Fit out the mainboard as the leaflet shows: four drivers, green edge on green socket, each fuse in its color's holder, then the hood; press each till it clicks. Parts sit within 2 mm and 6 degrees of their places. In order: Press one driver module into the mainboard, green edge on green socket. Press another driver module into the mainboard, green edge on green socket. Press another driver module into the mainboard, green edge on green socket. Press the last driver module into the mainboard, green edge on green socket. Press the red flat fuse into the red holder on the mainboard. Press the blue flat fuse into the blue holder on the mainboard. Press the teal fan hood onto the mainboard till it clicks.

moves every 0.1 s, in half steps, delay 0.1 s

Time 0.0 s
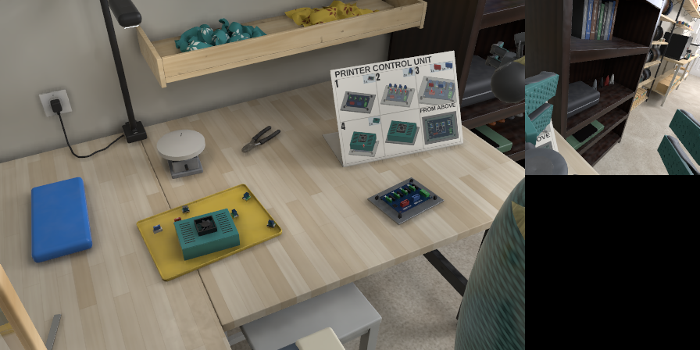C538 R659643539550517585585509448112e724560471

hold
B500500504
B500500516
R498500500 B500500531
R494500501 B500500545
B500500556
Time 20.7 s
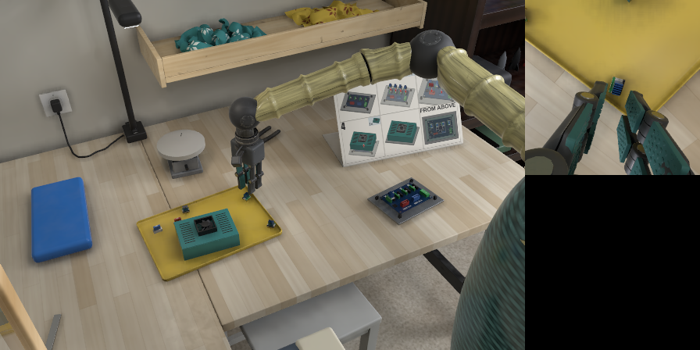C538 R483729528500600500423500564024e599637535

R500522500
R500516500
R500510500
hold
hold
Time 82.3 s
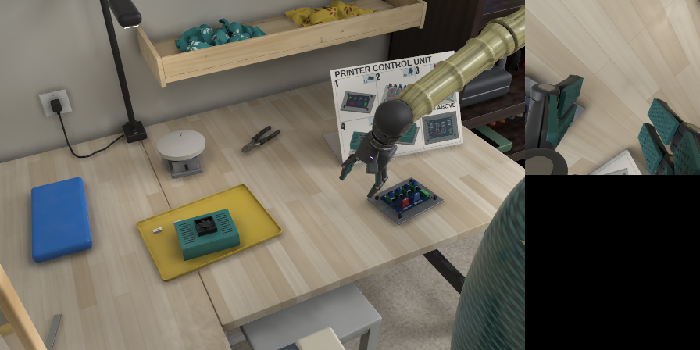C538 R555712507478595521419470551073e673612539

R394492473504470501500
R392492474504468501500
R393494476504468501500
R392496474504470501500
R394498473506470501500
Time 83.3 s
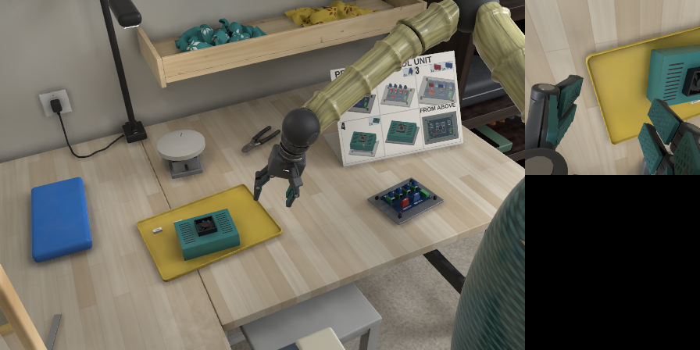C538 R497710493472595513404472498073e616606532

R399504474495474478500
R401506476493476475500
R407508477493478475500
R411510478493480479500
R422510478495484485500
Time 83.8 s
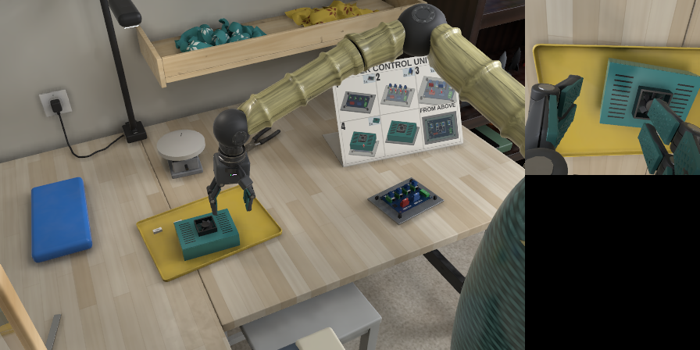C538 R470712486493600503403494476074e586615522

R435510483496486489500
R450512488499490494500
R468518493500494500500
R485514495
R495506497502498502500
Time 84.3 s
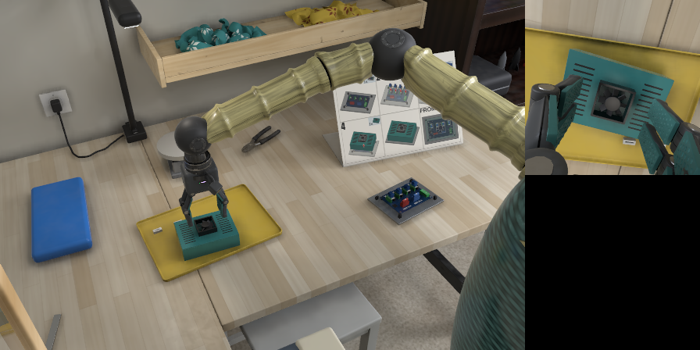C538 R456715483500600499406500467073e569625512

hold
R500500502500500500500
hold
R500500502
hold
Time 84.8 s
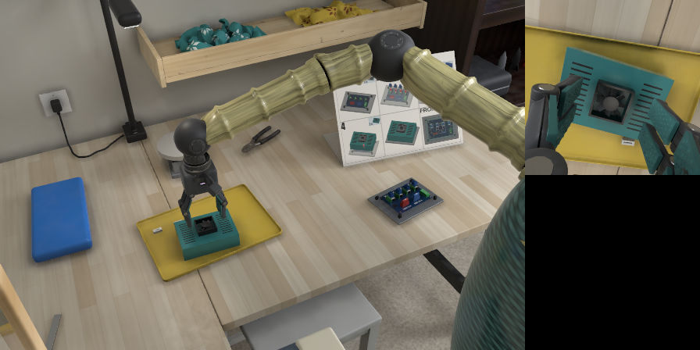C538 R456716483500600500406500466074e568626512

hold
R502498498
hold
hold
hold
R498514500
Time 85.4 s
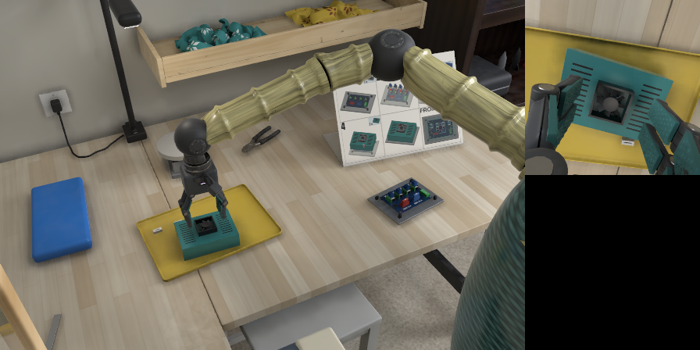C538 R456715483500600500406500466074e568625512

R498528500
R498534500
R498530500
R500526498
R502522498
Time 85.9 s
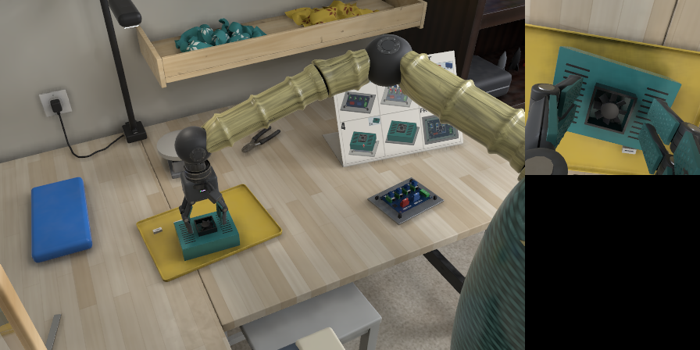C538 R455722483500600500406500466074e567629512

R500514500
R500508500
hold
hold
R500498500500500500460
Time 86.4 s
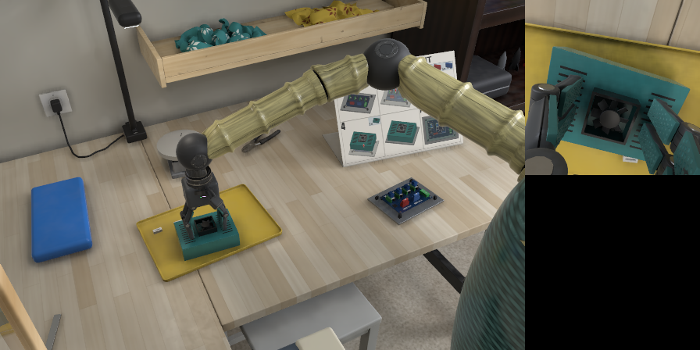C538 R455726483500600500406500466073e567631512

R500500500500500500460
R500500498500500500460
R500500498500500500460
R500500500500500500490
R500500500500500500490
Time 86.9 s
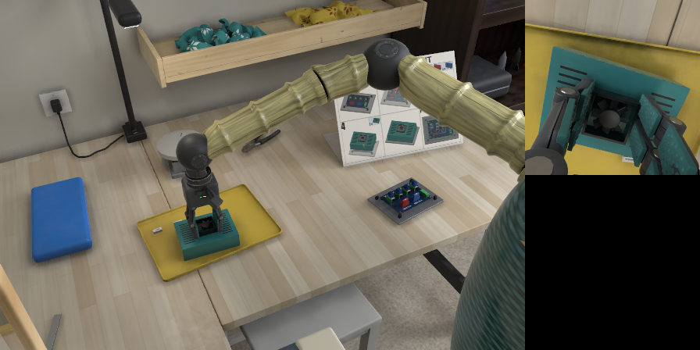C538 R455726483500600500406500466049e567631512

R500500500500500500490
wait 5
R500488500
R502474500
R514454499500500502500
R532442497501498504500
R559442500504498511500
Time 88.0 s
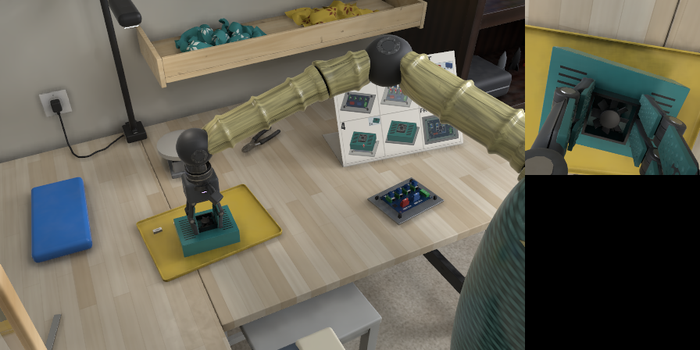C538 R456721483499600500406499466049e569628513

R584450501508496519500
R599458504509496525500
R603466503509496525500
R603474503509496525500
R604480509510496520500
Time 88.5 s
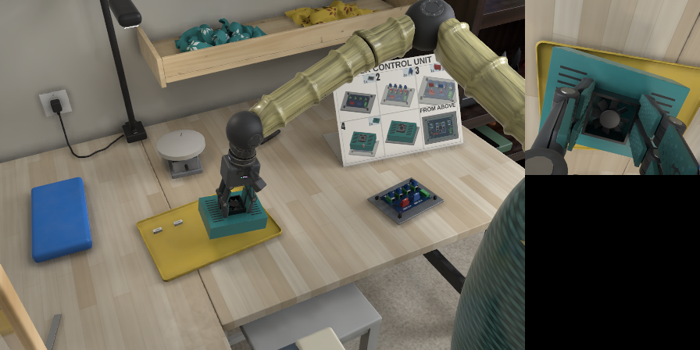C538 R478708483481598508409485462049e594611524

R605482513509496512500
R606486516507496505500
R604490519504496499500
R605492521503498495500
R605492523505498493500
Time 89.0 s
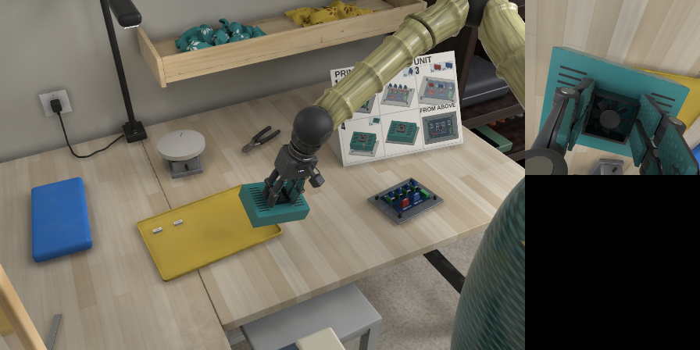C538 R507703486469594514412477457049e622603532

R604494527505496493500
R602496529505496493500
R601498534505496493500e603508513
R602500538507498492500e604516511
R600500540507498492500
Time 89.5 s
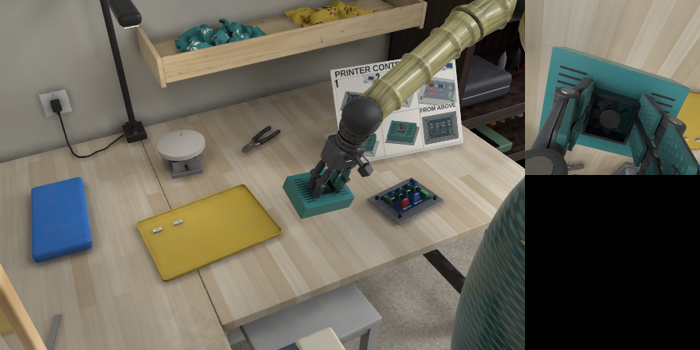C538 R535702493472595516413483454049e650602536

R599504542504498489500
R597504545501496487500
R596506547496496482500
R596508549491498477500
R593512552487498476500e593546495
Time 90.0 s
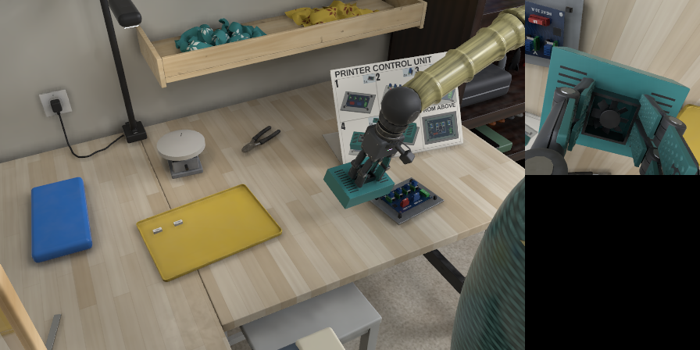C538 R563703504480597517414491450049e681609536

R589514555485496477500e589554494
R583516552486496481500
R573518548486498484500
R560520541489498488500
R546522533
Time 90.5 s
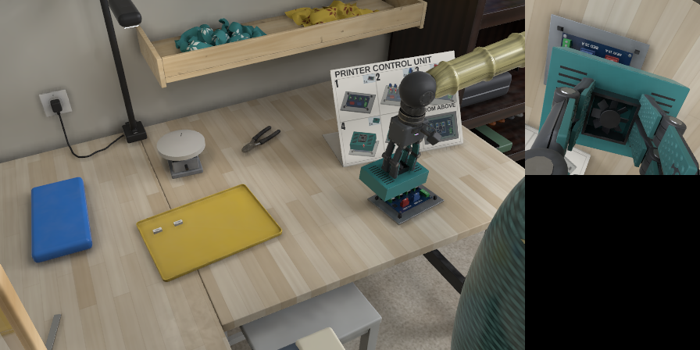C538 R586707517496600503414498448049e705623533

R529524522499500496500
R515522513499500496500
R506512507
hold
hold
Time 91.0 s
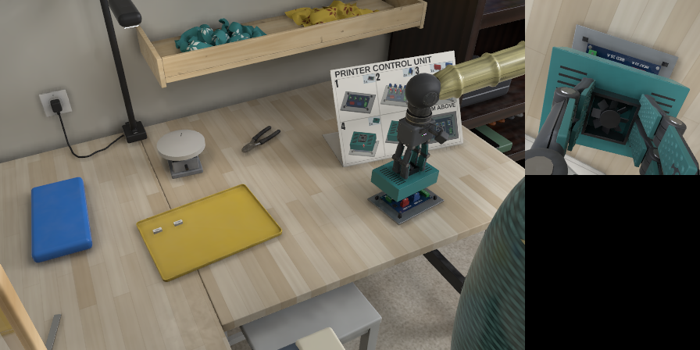C538 R594713522500600500415500448049e711629531

hold
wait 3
R498500500
hold
hold
R500498498
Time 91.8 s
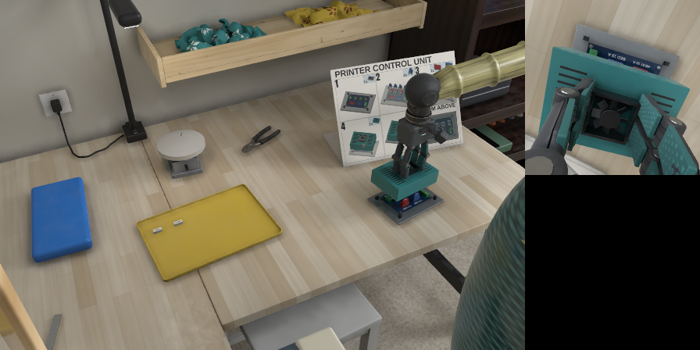C538 R594713523500600500415500448049e711628532

hold
R502500491
R505502483
R507504476
R509508474
R508514478
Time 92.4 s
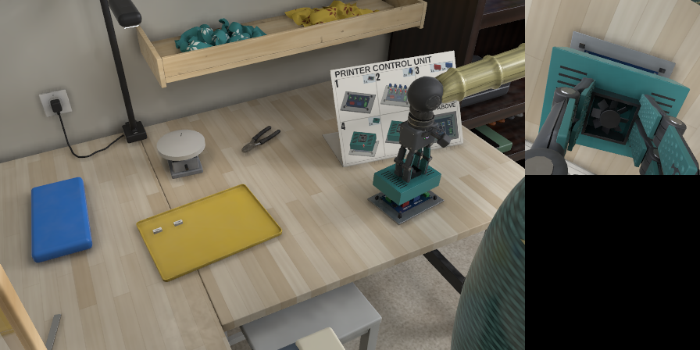C538 R595714519500600500415500448049e711629531

R503518487
R501520494
R499522496
R500520498
R500516498
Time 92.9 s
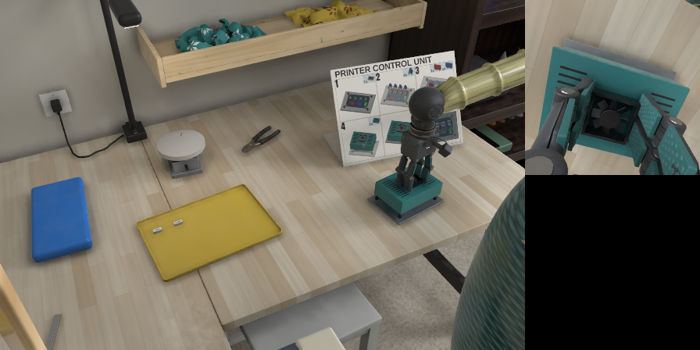C538 R596719516501600500415500448049e711630532

R500514498
R500512500
R500512500
R500514498
R500516498
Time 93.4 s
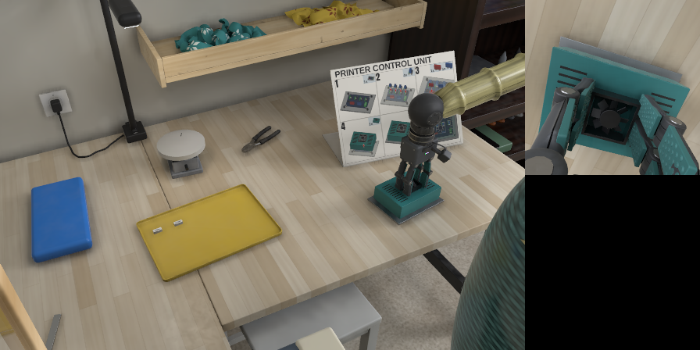C538 R596723516500600500415500447049e710631532

R500516498
R500522498
R502528498
R501530496
hold
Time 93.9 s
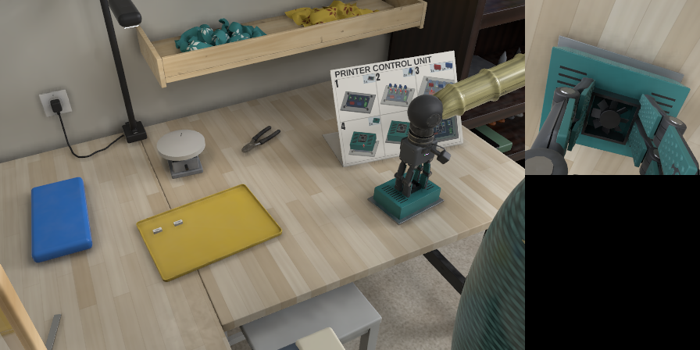C538 R596724516500600501415500448049e709631533

R499524496498500500500
R499516496
R499506496
R499498496
R499492496
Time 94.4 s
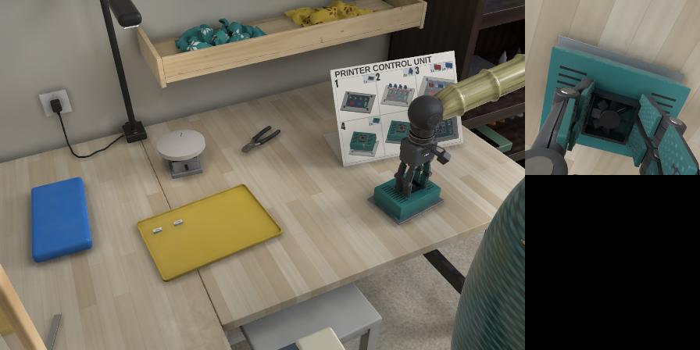C538 R596724516500600501415501448049e709631533

R501492496
hold
hold
hold
hold
R500494498498500500516
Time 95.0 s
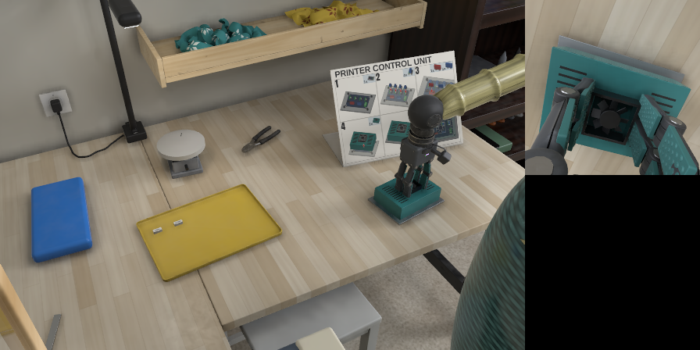C538 R596724516500600501415501447049e710631533

hold
hold
hold
R500492500500500500540
R500476498500500500540
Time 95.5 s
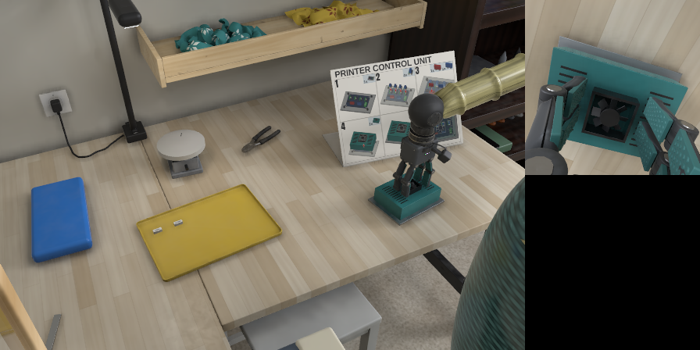C538 R596723516500600500415500447068e710631532

R503456493500500500535e517502492
R506440489
R512430481505500503500
R518422470511500506500
R526422458516502509500
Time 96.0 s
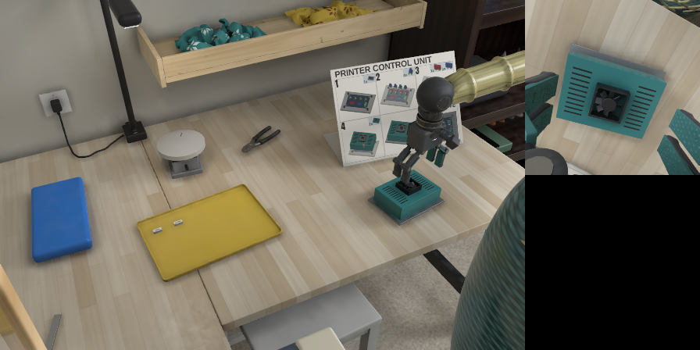C538 R598708513498600503415500447111e715631530

R524438458519500510500
R513468477511500506500
R503492493
hold
hold
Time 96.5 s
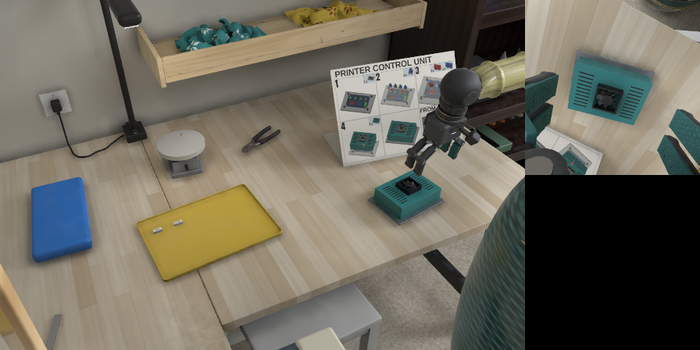C538 R601697507493599513415500448111e723633525

hold
hold
hold
hold
hold
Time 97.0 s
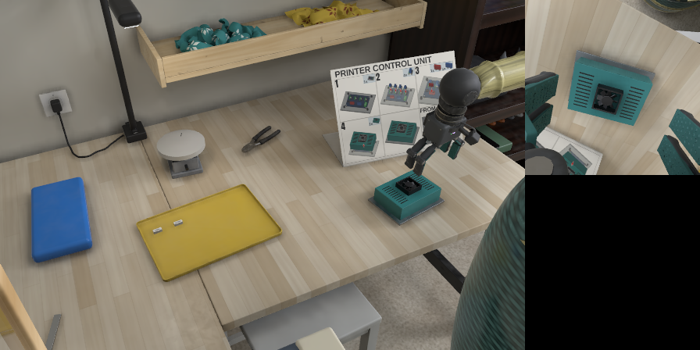C538 R601697507493599512415500448111e723632525

hold
hold
hold
hold
hold
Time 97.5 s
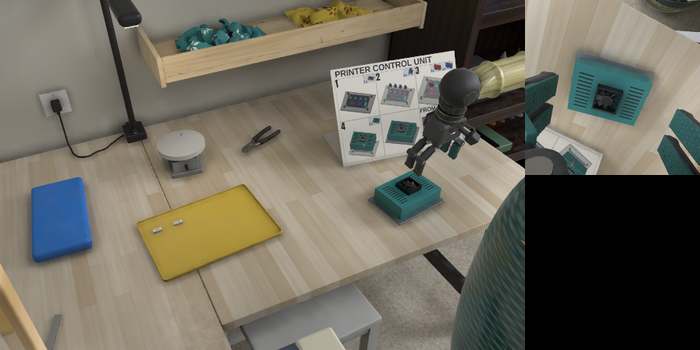C538 R601697507493599512415500448111e723632525

done
